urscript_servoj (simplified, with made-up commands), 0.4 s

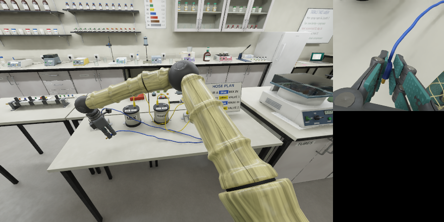R joints 112 8 63 85 -75 -83 -39, 784 84 86, 8 -28 -96, -95 -31 1, 14. Torso joints 570. Base. Head -20 32. Camera 134 -31 600, 79 -30 -53, -35 -94 0
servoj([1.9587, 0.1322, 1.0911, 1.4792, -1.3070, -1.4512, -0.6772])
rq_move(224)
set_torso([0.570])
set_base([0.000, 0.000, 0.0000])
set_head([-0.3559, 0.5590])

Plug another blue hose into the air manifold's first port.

servoj([2.0000, -0.0517, 0.9927, 1.3535, -1.4827, -1.5064, -0.8922])
rq_move(255)
set_base([0.000, 0.000, 0.0001])
set_head([-0.3545, 0.5595])
